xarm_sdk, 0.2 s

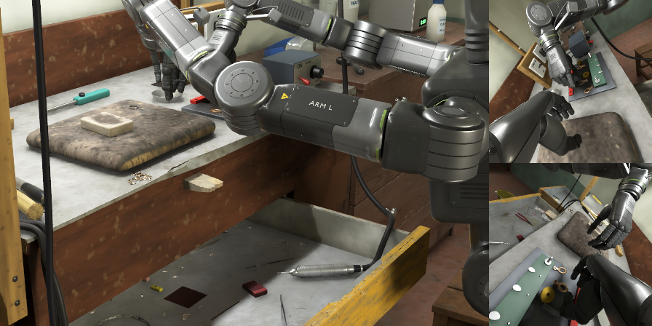R 630 -125 958, 0 0 -100, 15 99 0, 14, tips 17 26 107, 17 66 108, 7 44 74, -10 40 66, -21 40 60. L 652 28 1003, -1 0 -100, -21 98 0, 40, tips 15 -20 124, 21 -74 125, 4 -74 125, -12 -75 122, -28 -77 109. Base. Camera -160 1397 1458, 40 -84 -36, -90 -44 2
right.set_servo_cartesian([629.8, -124.8, 958.1, -179.9, -0.1, 171.5])
right.set_gripper_position(126)
right.move_thumb(16.8, 25.8, 106.5)
right.move_index(17.4, 66.1, 107.7)
right.move_middle(6.6, 43.9, 73.9)
right.move_ring(-9.6, 39.8, 65.8)
right.move_little(-21.1, 39.6, 59.6)
left.set_servo_cartesian([652.2, 27.7, 1002.7, -179.9, -0.5, -167.8])
left.set_gripper_position(352)
left.move_thumb(14.5, -19.5, 124.3)
left.move_index(21.0, -74.3, 125.2)
left.move_middle(4.1, -74.2, 125.1)
left.move_ring(-12.4, -74.8, 121.7)
left.move_little(-27.7, -76.9, 109.4)
base.move(0.0, 0.0, 0.0)

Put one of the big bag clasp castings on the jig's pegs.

right.set_servo_cartesian([630.4, -126.0, 956.4, -179.8, 0.0, 171.3])
right.set_gripper_position(69)
right.move_thumb(17.7, 29.0, 105.5)
right.move_index(17.9, 62.8, 106.1)
right.move_middle(6.6, 43.9, 73.8)
right.move_ring(-9.6, 40.4, 65.2)
right.move_little(-20.8, 39.1, 59.3)
left.set_servo_cartesian([654.7, 24.6, 1002.1, -180.0, 0.1, -168.5])
left.set_gripper_position(354)
left.move_thumb(14.6, -19.2, 124.3)
left.move_index(21.0, -74.2, 125.2)
left.move_middle(4.1, -74.7, 124.9)
left.move_ring(-12.5, -74.6, 121.7)
left.move_little(-27.6, -77.4, 109.4)
